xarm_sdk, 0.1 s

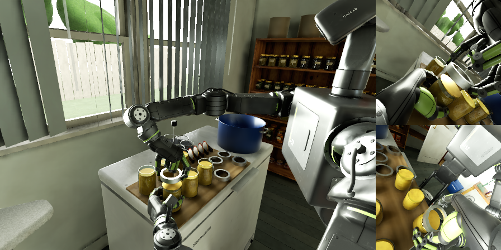R 465 11 148, 0 0 -100, -100 -6 0, 65, tips 15 7 125, 24 87 125, 7 87 125, -10 43 56, -22 42 51. L 463 11 65, -25 -95 -20, -97 25 -1, 60, tips 15 -7 124, 21 -82 125, 4 -83 125, -13 -83 121, -28 -80 110. Base. Camera 309 562 527, 18 -92 -34, -98 -20 4
right.set_servo_cartesian([465.3, 10.9, 147.6, 179.9, 0.3, -86.3])
right.set_gripper_position(575)
right.move_thumb(15.4, 6.7, 124.6)
right.move_index(24.3, 86.7, 125.3)
right.move_middle(6.5, 86.5, 125.3)
right.move_ring(-10.1, 43.5, 55.6)
right.move_little(-21.9, 41.6, 50.6)
left.set_servo_cartesian([462.7, 10.7, 64.7, -178.6, -78.2, -106.1])
left.set_gripper_position(534)
left.move_thumb(15.3, -7.1, 124.2)
left.move_index(20.6, -82.1, 125.2)
left.move_middle(4.2, -82.8, 125.0)
left.move_ring(-12.8, -82.6, 121.3)
left.move_little(-27.7, -80.1, 109.5)
base.move(0.0, 0.0, 0.0)

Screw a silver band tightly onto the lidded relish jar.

right.set_servo_cartesian([463.9, 10.6, 144.5, 179.9, 0.3, -86.3])
right.set_gripper_position(444)
right.move_thumb(17.4, 37.1, 120.6)
right.move_index(22.4, 70.4, 124.3)
right.move_middle(6.3, 72.1, 123.2)
right.move_ring(-10.4, 43.0, 55.7)
right.move_little(-21.3, 41.0, 51.2)
left.set_servo_cartesian([463.2, 11.6, 64.0, -179.6, -78.1, -105.0])
left.set_gripper_position(406)
left.move_thumb(15.6, -44.7, 116.6)
left.move_index(20.0, -63.2, 122.4)
left.move_middle(4.1, -71.0, 123.0)
left.move_ring(-12.5, -76.1, 120.7)
base.move(0.0, -0.1, 0.0)
